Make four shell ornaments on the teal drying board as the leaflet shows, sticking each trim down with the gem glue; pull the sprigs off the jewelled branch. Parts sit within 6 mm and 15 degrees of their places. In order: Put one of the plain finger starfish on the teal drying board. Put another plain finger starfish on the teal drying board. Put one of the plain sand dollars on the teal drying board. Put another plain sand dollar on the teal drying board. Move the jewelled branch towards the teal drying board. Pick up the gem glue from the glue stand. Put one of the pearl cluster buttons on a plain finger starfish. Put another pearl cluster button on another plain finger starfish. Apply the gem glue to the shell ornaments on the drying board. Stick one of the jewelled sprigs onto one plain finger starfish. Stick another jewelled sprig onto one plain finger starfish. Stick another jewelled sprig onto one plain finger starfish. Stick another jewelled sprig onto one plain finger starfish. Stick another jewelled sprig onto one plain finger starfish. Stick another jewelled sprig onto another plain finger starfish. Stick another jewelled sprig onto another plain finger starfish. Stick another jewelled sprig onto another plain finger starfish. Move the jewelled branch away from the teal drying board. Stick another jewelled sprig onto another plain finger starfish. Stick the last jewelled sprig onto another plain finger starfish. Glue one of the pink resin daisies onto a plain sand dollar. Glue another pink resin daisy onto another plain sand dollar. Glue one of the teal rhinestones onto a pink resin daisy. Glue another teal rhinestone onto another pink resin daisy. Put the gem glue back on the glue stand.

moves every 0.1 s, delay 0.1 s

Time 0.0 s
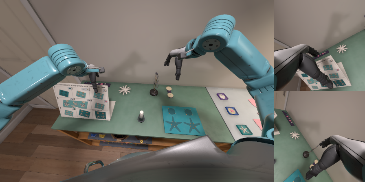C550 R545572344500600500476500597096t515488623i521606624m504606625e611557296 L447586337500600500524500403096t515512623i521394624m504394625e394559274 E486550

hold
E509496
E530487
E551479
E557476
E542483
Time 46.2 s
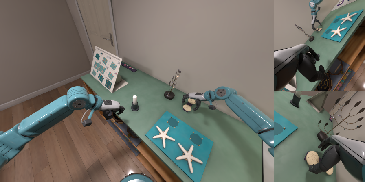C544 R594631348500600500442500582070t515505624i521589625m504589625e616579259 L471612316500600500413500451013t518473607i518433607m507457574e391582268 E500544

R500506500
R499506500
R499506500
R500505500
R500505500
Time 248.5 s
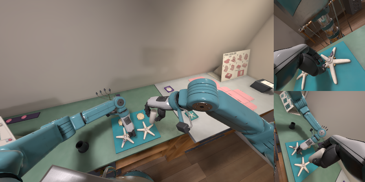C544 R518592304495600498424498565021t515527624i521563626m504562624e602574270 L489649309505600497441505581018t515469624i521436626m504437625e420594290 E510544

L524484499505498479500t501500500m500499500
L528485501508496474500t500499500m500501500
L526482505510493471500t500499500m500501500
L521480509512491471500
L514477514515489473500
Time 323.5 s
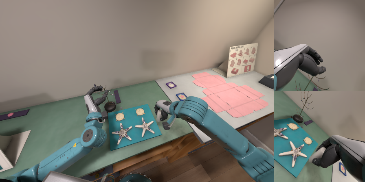C544 R528609313497600502467498594021t515527624i521564626m504563624e596592257 L455582336533507594590527467018t515469624i521437625m504436625e404606245 E510544

R465508484501500502500 L469515505501481483500e521510499
R472511488501500501500 L476511508500485487500e518507503
R484513493 L486506511500491492500
R494513497 L494503513
R499510499 L498502510
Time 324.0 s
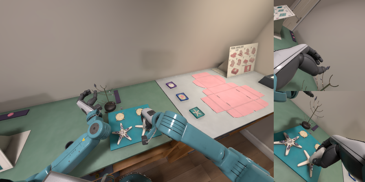C544 R511615306494600503468495594021t515527624i521564626m504563624e584599257 L438588340503499600600500497018t515469624i521437625m504436625e414611245 E510544

R500505500 L500501505
hold
hold
hold
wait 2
L500500507500499499500
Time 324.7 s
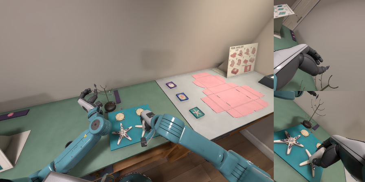C544 R511617306494600503467495594021t515527624i521564626m504563624e585599257 L438588342503500600600500497018t515469624i521437625m504436625e414611246 E510544

L500499514
L500499518
L500500518
L500500515
L500500511
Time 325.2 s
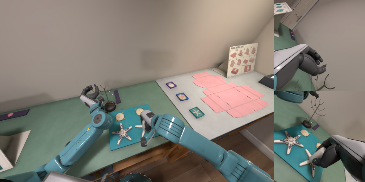C544 R511617306494600503468495594021t515527624i521564626m504563624e585599257 L438588350502500600600499498018t515469624i521437625m504436625e418611252 E510544

L500500506
L500500502
hold
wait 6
Lt500495500i500504500m500505500
hold
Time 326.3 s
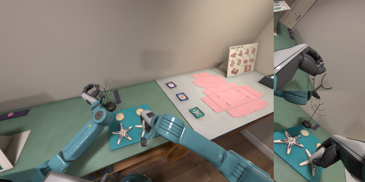C544 R511617306494600503467495594021t515527624i521564626m504563624e585599257 L438588352502500600600499498016t515469624i521438625m504437625e418611253 E510544

Lt500495500m500505500
Lt500495500i500504500m500505500
Lt500500499i500504500m500505500
Rt502508499i500493498m500499500 Lt500501500m501500500
L500500501i500503500
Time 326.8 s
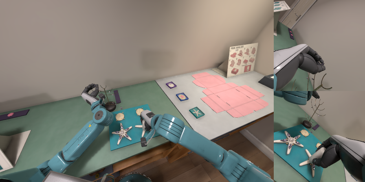C544 R511617306494600503467495594021t515527624i521564626m504563625e585599257 L438588352502500600600499498008t515466625i521443625m504443626e418611253 E510544

Lt500496499i500499500m500501499
L500498500i500499500e498499503
L500495500e498499504
L500494500t500498500i500501500
hold
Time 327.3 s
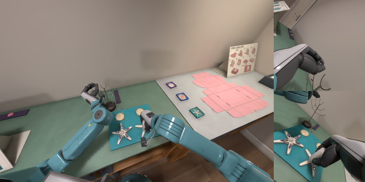C544 R511617306494600503467495594021t516527625i521564626m504563625e585599257 L438586352502500600600500498007t515464624i521442625m504442625e417611254 E510544

hold
hold
hold
R500502501499500500500
R500504501498500501500
R500505501
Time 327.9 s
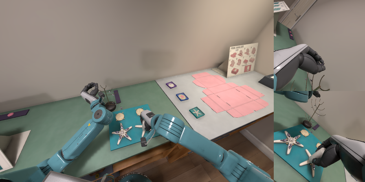C544 R511617306494600503468495594021t516527625i521564626m504563625e584599257 L438586352502500600600499498007t515465625i521443626m504443625e418611254 E510544

R500505500
R500505500
R500505500
R500505500
R500505500
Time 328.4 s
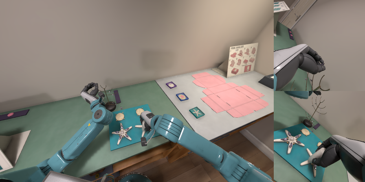C544 R511620306493600502468496595021t516527625i521564626m504563625e585600255 L438586352502500600600499498007t515465625i521443626m504443625e418611254 E510544

R500500500t500508498
R501499500
hold
hold
hold
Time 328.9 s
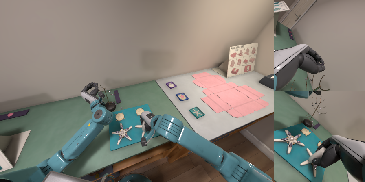C544 R511620306493600502468496595021t515527625i521563626m504563625e585600255 L438586352502500600600499498007t515465625i521443626m504443625e418611254 E510544

hold
R500493500 L500498491
R502486501 L500497483499500501500
R509482504500500499500 L502500483494502503500
R519483508 L505506490489505505500
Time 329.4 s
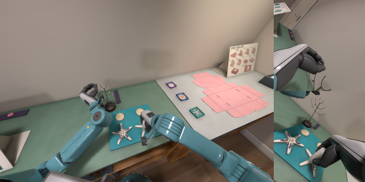C544 R511617306493600502468496595021t515527625i521563626m504563625e585599256 L438585348502500600600500498007t515465625i521443626m504443625e417611252 E510544

R530486514499500498500 L505511500483508508500e488495501
R537489517499500498500 L504513507478510511500e484492509
R541492519500500498500 L501512509476513513500e480489512
R542494519500500498500 L499511507476515514500e475486512
R538495517499500498500 L497508504477516514500e471482513
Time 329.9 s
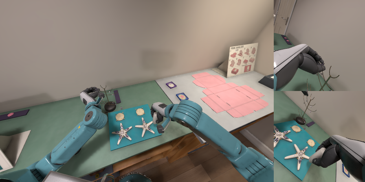C544 R528610313496600501467498595021t515527625i521563626m504563625e596592257 L440592348515534593597513480007t515465625i521443626m504443625e410608253 E510544

R534495515499500498500 L496506501478518514500e469479513
R529496513500500498500 L496505498479519515500e468476512
R524497511 L496504496480520515500e468472511
R518497509500500499500 L498503493481522514500e468469509
R513498506 L499503491482523514500e470467508
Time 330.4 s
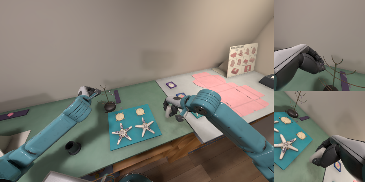C544 R545608321499600500467500594021t515527625i521563626m504563625e605586254 L439597347526572564578523442007t515465625i521443626m504443625e393596259 E510544

R507499503 L501503490483524514500e473467507
Rt502508498 L503503488484524513500e476468506
L506504487486525512500e481470506
L510505486487527511500
L513506485488528511500
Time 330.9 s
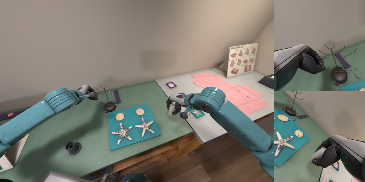C544 R549607323500600500467500594021t516527625i521563626m504563625e607585253 L440600340524593527539516409007t515465625i521443626m504443625e380579263 E510544

L516508484489528511500
L519510483491528510500
L523511483492529508500
L527512483493530507500
L530513484494531507500
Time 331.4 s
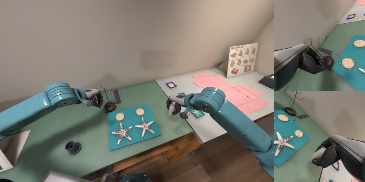C544 R549607323500600500467500594021t516527625i521563626m504563625e607585253 L449605330511599499485501401007t515465625i521443626m504443625e378573268 E510544

L533515484495531506500
L536516484495531505500
L539517484497532504500
L542518485498532502500
L543518485498531500500
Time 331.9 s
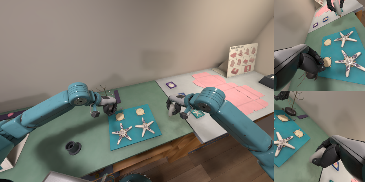C544 R549607323500600500467500594021t516527625i521563626m504563625e607585254 L467613320496599488433488426007t515465625i521443626m504443625e389580278 E510544

L544517485499531499500
L544517486501532498500
L544516487501532497500
L543515487501531495500
L541512487502531493500
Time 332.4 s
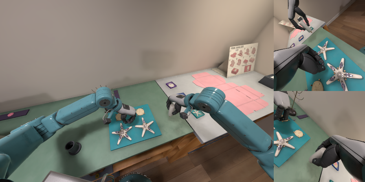C544 R549607323500600500467500594021t516527625i521563626m504563625e607585254 L493623312491599492402490482007t515465625i521443626m504443625e410589288 E510544

L536509488503530492500
L531506489503527492500
L522506491502522492500
L513508493502516494500
L506512496501509496500
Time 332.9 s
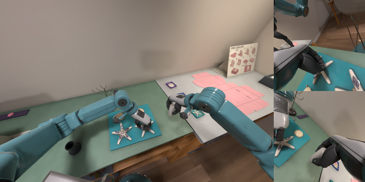C544 R549607323500600500467500594021t516527625i521563626m504563625e607585254 L509627306501600497404502528007t515465625i521443626m504443625e421591291 E510544

L502514498
L500510499
L500505500
hold
hold
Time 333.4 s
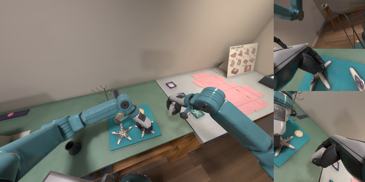C544 R549607323500600500467500594021t516527625i521563626m504563625e607585253 L510633305505600498407505535007t515465625i521443626m504443625e422593290 E510544

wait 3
L500501500
L499503500
L499505500
L500506500
L500506500
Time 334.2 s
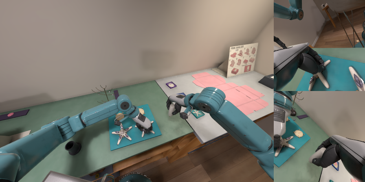C544 R549607323500600500467500594021t516527625i521563626m504563625e607585253 L510634305505600498407505535007t515465625i521443626m504443625e422593290 E510544

L500506500
L499506500
L499499500
hold
hold
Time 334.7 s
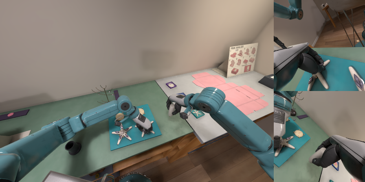C544 R549607323500600500467500594021t516527625i521563626m504563625e607585253 L510635305505600498407505535007t515465625i521443626m504442626e422594289 E510544

Lt499498499
Li500500499
hold
Lt500499500m500502500
Lt501500500i500500501m500501500
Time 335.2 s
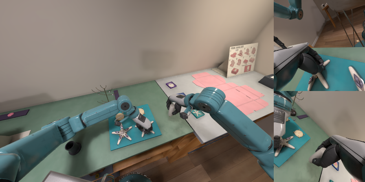C544 R549607323500600500467500594021t516527625i521563626m504563625e607585254 L510635305505600498407505535007t515464624i521442625m504442626e422594289 E510544

Lt500501500m500499500
Lt500502500i500499500m500498499
Lt500503500i500498500m500497500
Lt500503500i500497500m500497500
Lt500504500i500495500m500496500
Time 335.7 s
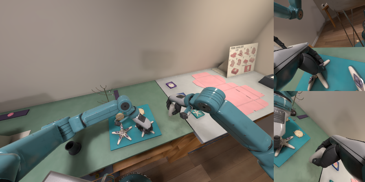C544 R549607323500600500467500594021t516527625i521563626m504563625e607585253 L510635305505600498407505535012t515467624i521441626m504439626e422594289 E510544

L500500500
hold
Lm501498500
hold
Li500501500
Rt500508498i499494498m500498499
Lm500501500
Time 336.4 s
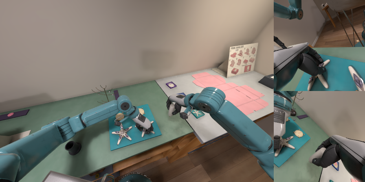C544 R549607323500600500467500594021t516527625i521563626m504563625e607585253 L510635305505600498407505535019t515470624i521437626m505436625e422594289 E510544

hold
L500498500
L500492500
L501486502
L502480507
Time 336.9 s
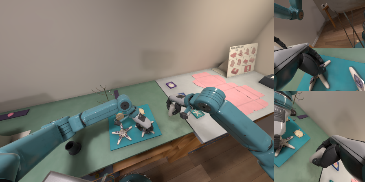C544 R549607323500600500467500594021t515527625i521563626m504562625e607585253 L510633305505600498407505535018t515470624i521437626m505437625e422593290 E510544

L504478512t500504500i500495500m500495500
L505481515t500510500i500490500m500490500
L505485515t500514500i500485500m500485500
L504490513t500517500i500483500m500483500
L503494509t500518500i500482500m500482500
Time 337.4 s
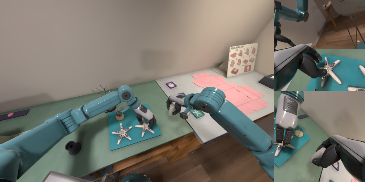C544 R549607323500600500467500594021t515527625i521563626m504562625e607585253 L513623312505600498407505535041t515481625i521425626m504425625e425589295 E510544

Lt500519500i500482500m500482500
L500499501t500519500i500482500m500482500
Lt500517498i500487499m500483500
Li500491498
Li500495499
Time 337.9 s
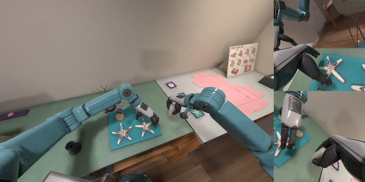C544 R549607323500600500467500594021t515527625i521563626m504562625e607585253 L513622314505600498407505535096t515510623i521400626m504395625e427588296 E510544

B499502502
B493512511
B485525523
B479537533
B476542538
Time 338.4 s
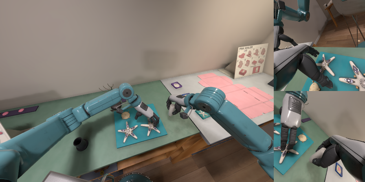C544 R549608323500600500467500594021t515527625i521563626m504562625e610585253 L513622314504600498407505535096t515512623i521394624m504394625e430588298 E510544

B476540537
B481532530
B489520519
hold
hold
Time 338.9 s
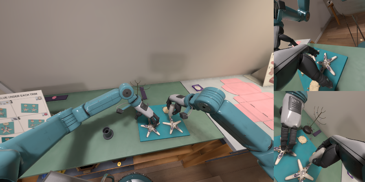C544 R549607323501600500467500594021t515527625i521563626m504562625e609585254 L513622314505600498407505535096t515512623i521394624m504394625e428588297 E510544

hold
hold
hold
hold
hold
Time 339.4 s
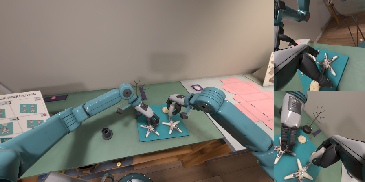C544 R549607323500600500467500594021t515527625i521563626m504562625e607585253 L513622314505600498407505535096t515512623i521394624m504394625e427588296 E510544

hold
hold
hold
L498502502499495503500
L495504504498489506500
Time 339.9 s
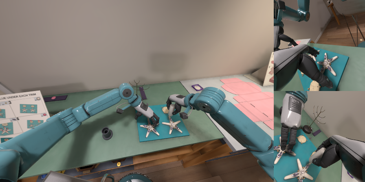C544 R549607323500600500467500594021t515527625i521563626m504562625e607585253 L513622314504600498406505534096t515512623i521394624m504394625e427588296 E510544

L490504505498482508500
L485503506497476510500
L480501506497473510500
L477498506498471509500
L475496507498470508500
